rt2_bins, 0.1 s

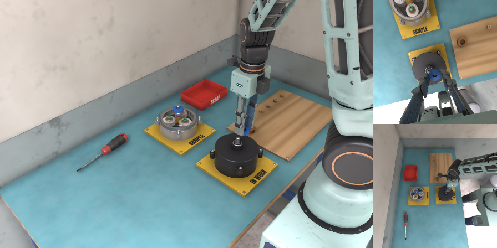R 348 -131 1011, 1 0 -100, -1 -100 0, 34. Base. Camera -57 525 1583, 56 -57 -60, -72 -69 -1

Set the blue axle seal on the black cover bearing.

0 129 132 127 128 128 128 255 128 128 128
